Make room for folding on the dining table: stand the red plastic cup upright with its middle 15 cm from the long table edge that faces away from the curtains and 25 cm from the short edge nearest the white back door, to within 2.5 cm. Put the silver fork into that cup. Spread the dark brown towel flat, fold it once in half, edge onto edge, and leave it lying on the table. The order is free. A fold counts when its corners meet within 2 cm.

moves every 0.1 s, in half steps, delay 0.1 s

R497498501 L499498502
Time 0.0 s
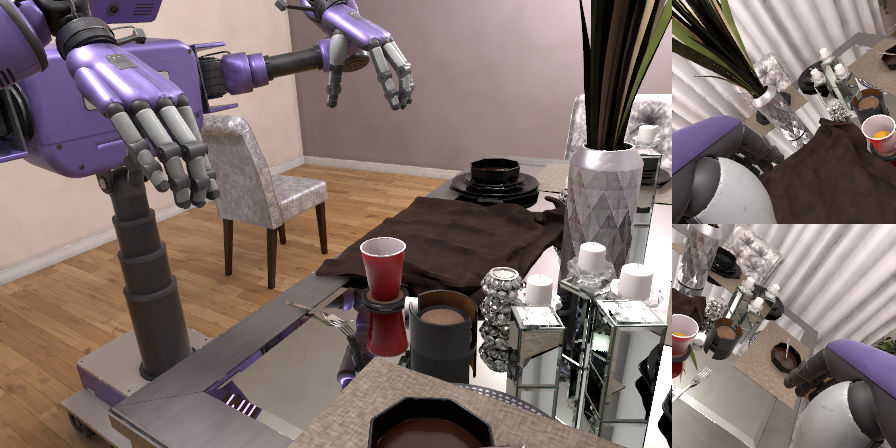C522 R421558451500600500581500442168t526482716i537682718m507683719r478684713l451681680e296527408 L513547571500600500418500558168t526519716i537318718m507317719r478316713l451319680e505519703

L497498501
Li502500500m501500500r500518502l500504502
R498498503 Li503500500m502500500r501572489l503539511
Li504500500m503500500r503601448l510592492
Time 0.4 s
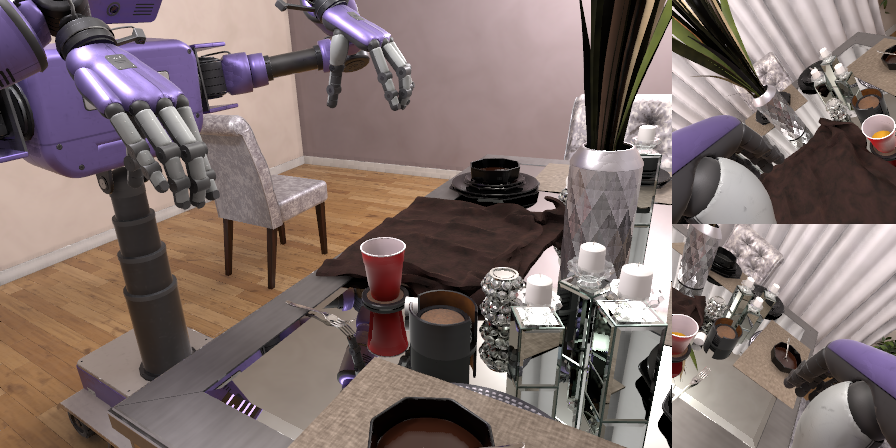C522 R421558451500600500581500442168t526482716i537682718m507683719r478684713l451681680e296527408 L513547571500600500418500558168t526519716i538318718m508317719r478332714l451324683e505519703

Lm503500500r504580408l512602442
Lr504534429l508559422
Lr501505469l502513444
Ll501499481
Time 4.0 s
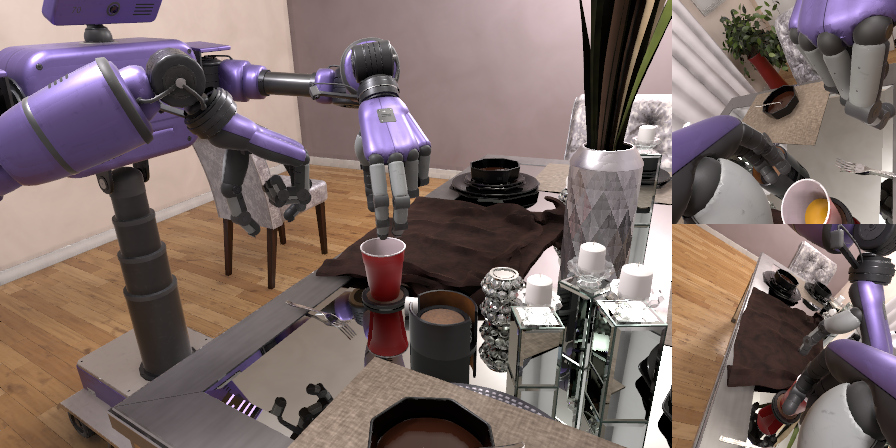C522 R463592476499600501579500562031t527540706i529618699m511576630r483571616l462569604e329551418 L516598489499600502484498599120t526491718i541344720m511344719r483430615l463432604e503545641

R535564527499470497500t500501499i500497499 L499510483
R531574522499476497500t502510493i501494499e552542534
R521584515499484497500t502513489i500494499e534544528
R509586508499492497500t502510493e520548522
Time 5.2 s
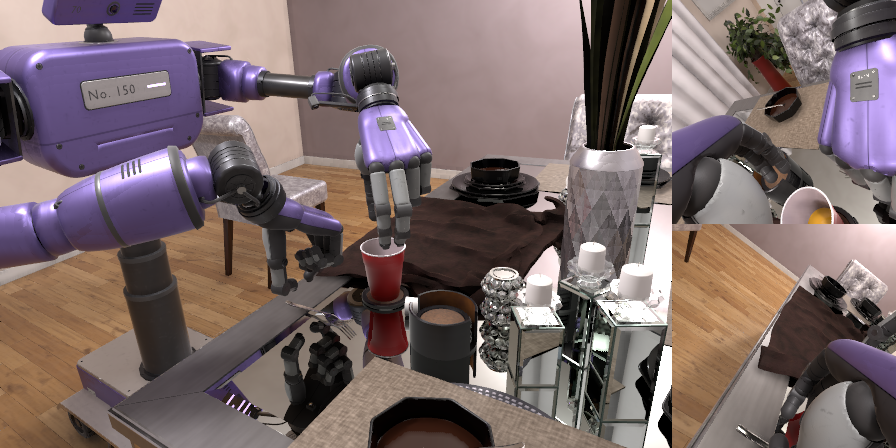C522 R470630481500600500563500577011t529555695i530610698m511576630r483571616l462569604e336568426 L516599487500600500483500599122t526492718i541344720m511344719r483430616l462432605e502546640

hold
hold
R498496503i501499500 L496496502
L495494504
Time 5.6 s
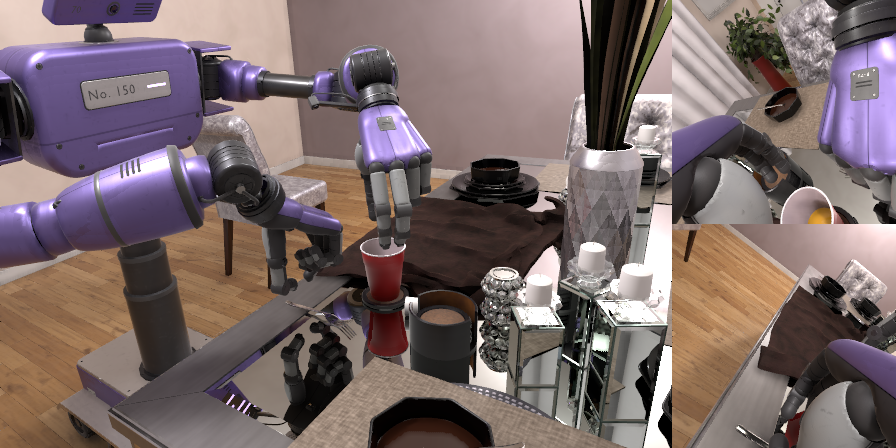C522 R470629481500600500563500577011t529555695i530610698m511576630r483571616l462569604e336568426 L516599487500600500483500599122t526492718i541344720m511344719r483430616l462432605e502546640

Ri500499500
hold
hold
R496516502t500501501i500498500 L494524501t500498500i500502500m500503500
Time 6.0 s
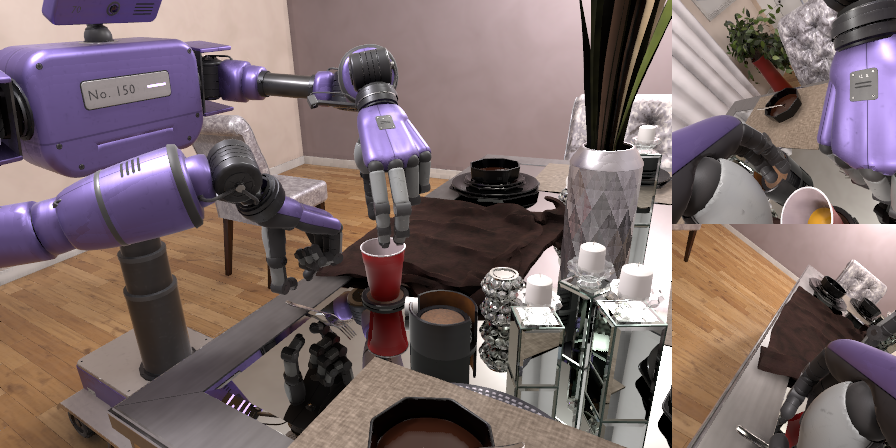C522 R470629481500600500563500577011t529556695i530609698m511576630r483571616l462569604e336568426 L515599487500600500483500599122t526492718i541344720m511344719r483430616l462432605e502546641

R495532504t500501500i500497499m500500499r500500499l501500499 L493548500t500497500i500501500m500502500r500500499l501500499
R496540502t500499500i500499499m500500501r499500500l501500500 L493562500t501488500i500506500m500506500r500500496l501500496
R497536501t500501500m500500501 L497560501t500496500i500505500r499500500l501500500
R494530501 L496550502t500496500i500505500m500505500r500500501e491530485
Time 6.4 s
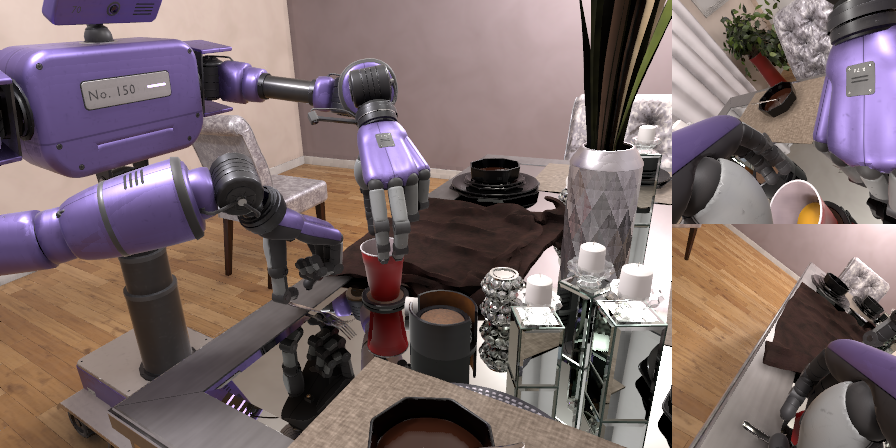C522 R470637481499600501563500577010t529556695i530608697m511576630r482570616l463569604e335572427 L515611487500600500483500599108t527484718i541349719m511350719r483430614l463431602e502553641

R496524502t500501500 L496542502i500501500m500501500r500500502l500500502e492522486
R500514500 L497522501t500490500i500504500m500504500r500499497l500500498e492518486
Lt500498500i500502500m500502500r499500500l501500500
Lt500491500i500507500m500507500r500500497l501500497
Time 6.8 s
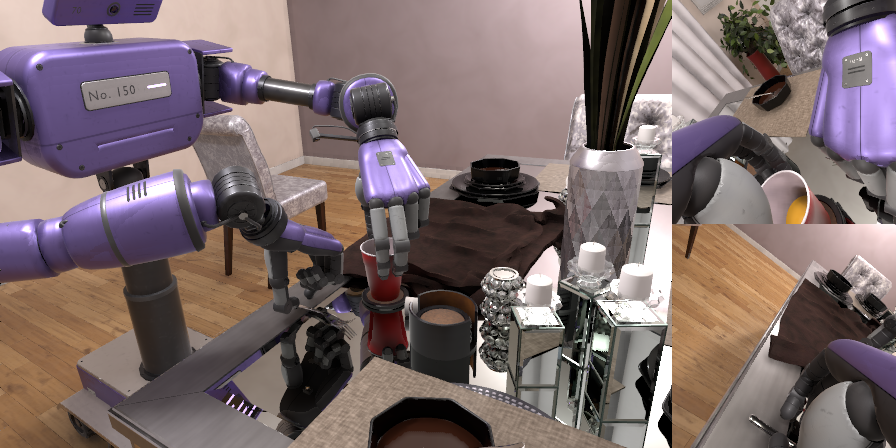C522 R470641481500600500563500577009t529557696i530608697m511576630r482570616l463569604e335574427 L515617487500600500483500599100t527479718i541352719m511353719r483429614l463431603e501555642

R496496502 Lt500505500i501500500m500499500r500500502l500500501
Li500499500
L499500502
R497500501 L499500502
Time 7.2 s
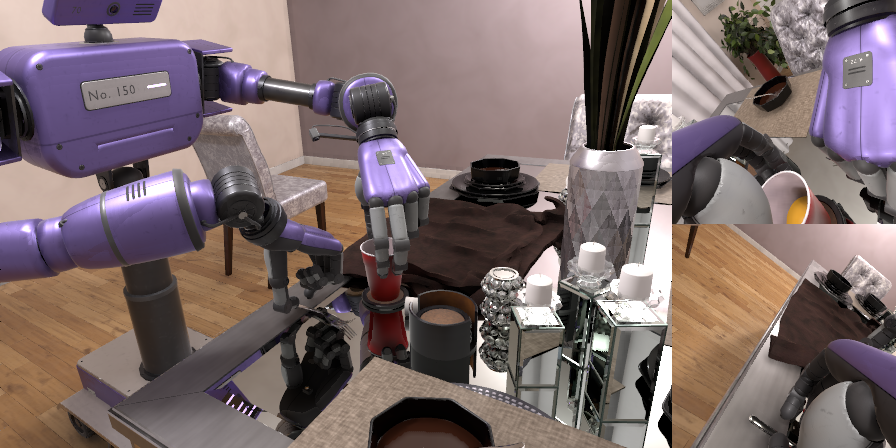C522 R469641481500600500563500577009t529557696i530608697m511576630r482570616l463569604e335574427 L515617487500600500483500599103t526483718i541354720m511353719r483429615l462432604e501555642

hold
hold
hold
R499500502
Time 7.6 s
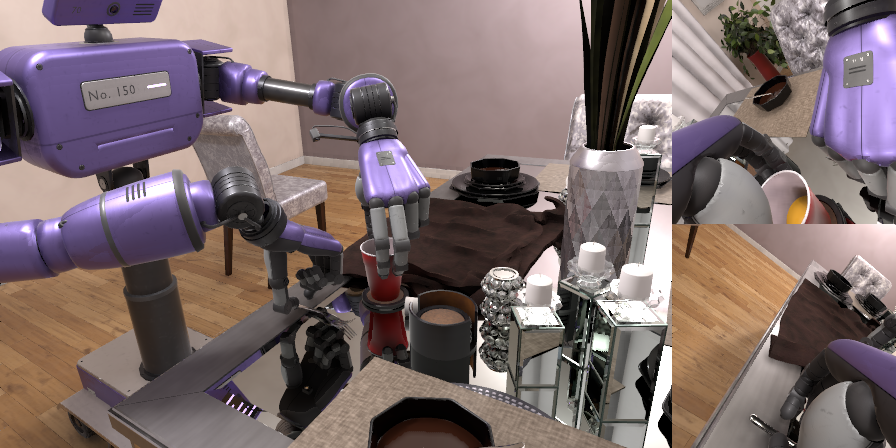C522 R469641481500600500563500577009t529557696i530608697m511576630r482570616l463569604e335574427 L515617487500600500483500599103t526483718i541354720m511353719r483429616l462432604e501555642

R499504502
R497508501
R497510501
R497508501
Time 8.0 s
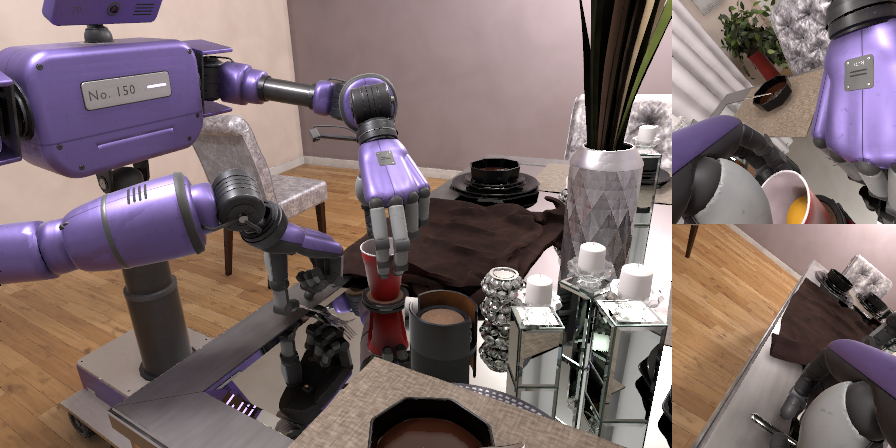C522 R469643481500600500563500577009t529557696i530608697m511576630r482570616l463569604e335575427 L515617487500600500483500599103t526483718i541354720m511353719r483429616l462432604e501555642

R499506502
R499506502
R497510501498500499500i499500501
R497496501
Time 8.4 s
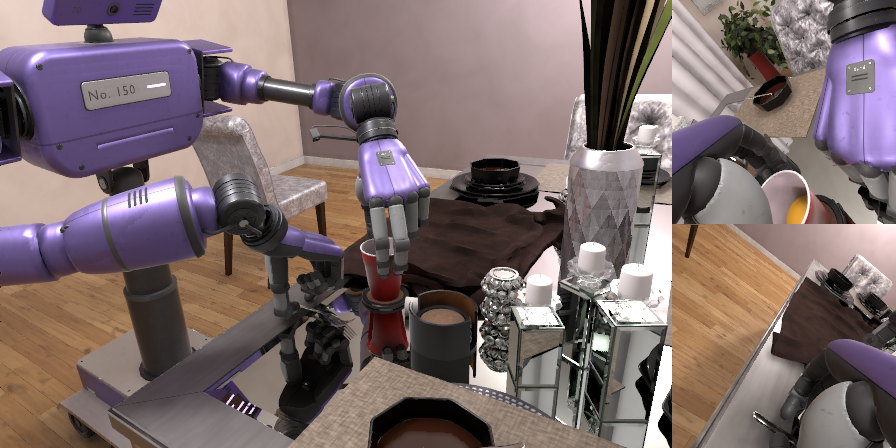C522 R470644482500600501563499577008t529557695i531607696m511576630r482570616l463569604e334576428 L515617487500600500483500599103t526483718i541354720m511353719r483429616l462432604e501555642

Ri499501502
R497498501500500500500i499500502
Ri500500501
hold
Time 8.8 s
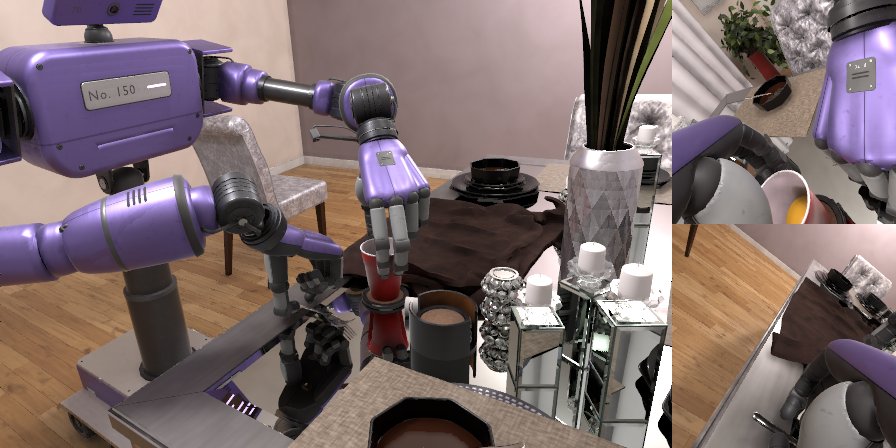C522 R469643481500600500563499577009t529557695i530608698m511576630r482570616l463569604e334576427 L515617487500600500483500599103t526483718i541354720m511353719r483429616l462432604e501555642

R499502502
Rt500505500i501494500 Lt500495500i500505500m500505500
R497500501m499501500
Ri501495500 Lt500495500i500505500m500505500
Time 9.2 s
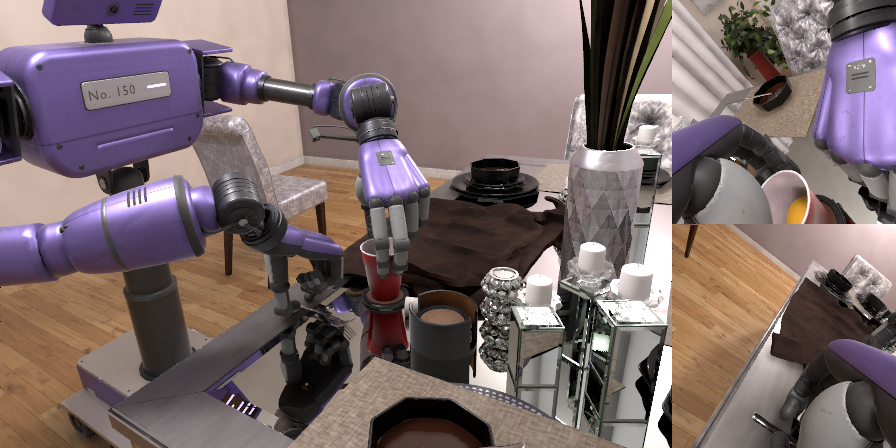C522 R469643482500600501563499577003t530561695i531603698m511576630r482570616l463569604e334576427 L515617487500600500483500599096t527479718i541358720m511357719r483429616l462432604e501555642

Rt500502500i501495500 Lt500496500i500505500m500505500
Ri501495500 Lt500496500i500505500m500505500
Rt500502500i501495500 Lt500496500i500505500m500505500
R499498502t500503500i500495500 Lt500496500i500505500m500505500
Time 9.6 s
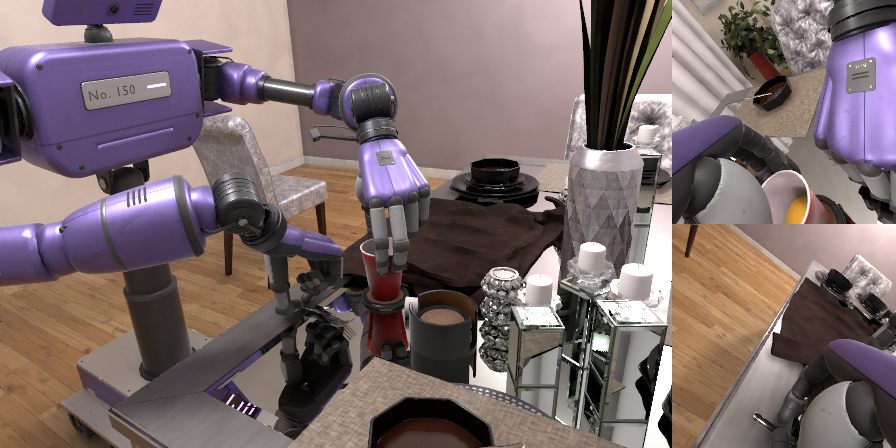C522 R469644481500600500563500577000t530563695i533598698m510576630r482570616l463569604e334576427 L515617487500600500483500599085t527475718i541363720m511362719r483429616l462432604e501555642

Rt500504500i500495500 Lt500496500i500505500m500505500
Rt500504500i500495500 Lt500501500i500501500m501500500
Rt499504500 L498500503t500497500i500501500m501500500r500500499
Rt499500500i500500499 Lt500493499i500502499m500502499r500500495l501499496
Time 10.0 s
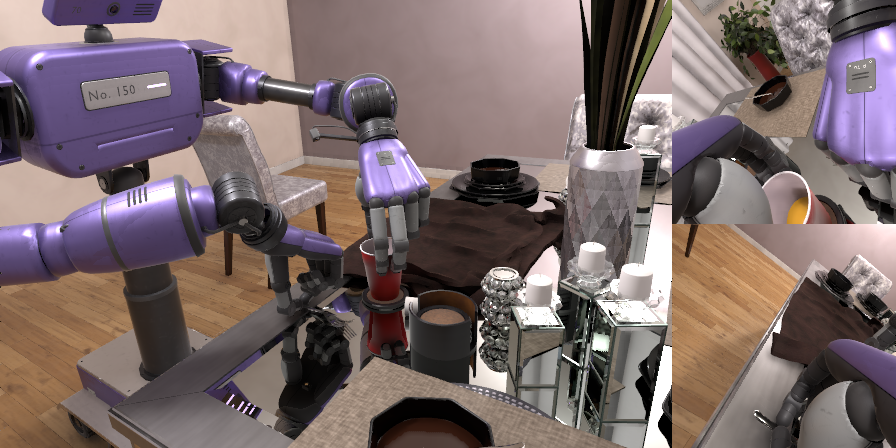C522 R469643482500600500563500577000t530567696i533593699m510576630r482570616l463569604e334576427 L515617487500600500483500599082t527474718i541366720m511364719r483429615l462432604e501555642

Rt500501499i500498499m500500498r500500498l500500498 L497502501t500492499i500503499m500504499
Rt501502498i500497498m501499494r501500495l501500495 L497504501t500492499i500505499m500505499r500500495l502499496
Rt501503499i500497499r500500495 Lr500499495l501499496
Rm500500494r500500495l501501496 Lr500499495l501499496
